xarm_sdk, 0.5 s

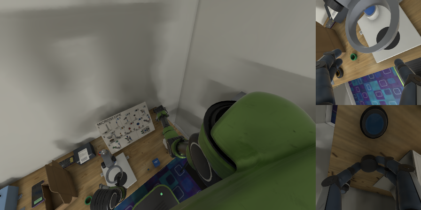R 620 -439 805, 16 9 -98, -52 85 -1, 29, tips 0 -23 144, 12 23 146, -12 23 146. L 313 118 918, 51 26 -82, -48 -70 -52, 115, tips 0 67 145, 12 -65 147, -12 -65 147. Base. Camera 97 -48 1707, 55 -40 -73, -59 -81 0
right.set_servo_cartesian([619.8, -438.8, 805.1, -179.4, 10.7, -148.7])
right.set_gripper_position(195)
right.move_thumb(0.0, -23.0, 144.5)
right.move_index(11.5, 23.0, 146.3)
right.move_middle(-11.5, 23.1, 146.3)
left.set_servo_cartesian([313.3, 117.8, 918.2, -147.5, -13.3, -43.0])
left.set_gripper_position(776)
left.move_thumb(0.0, 67.1, 145.4)
left.move_index(11.5, -65.1, 146.8)
left.move_middle(-11.5, -65.2, 146.9)
base.move(0.0, 0.0, 0.0)

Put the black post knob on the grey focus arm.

right.set_servo_cartesian([570.5, -391.4, 903.4, -177.6, -14.3, -129.9])
right.set_gripper_position(97)
right.move_thumb(0.0, -8.9, 139.5)
right.move_index(11.5, 10.7, 142.8)
right.move_middle(-11.5, 10.7, 142.8)
left.set_servo_cartesian([313.1, 118.0, 918.2, -147.5, -13.3, -43.0])
left.set_gripper_position(778)
left.move_thumb(0.0, 67.7, 145.3)
left.move_index(11.5, -65.4, 146.7)
left.move_middle(-11.5, -65.5, 146.8)
base.move(-0.2, 0.1, 0.0)
